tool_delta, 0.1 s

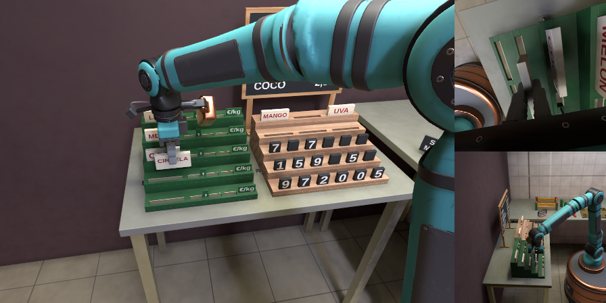R -137 451 624, 1 100 0, -18 0 98, 10. Camera 526, 1 57 82, 100 -2 0

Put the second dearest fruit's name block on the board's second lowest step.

R525494518500501500490
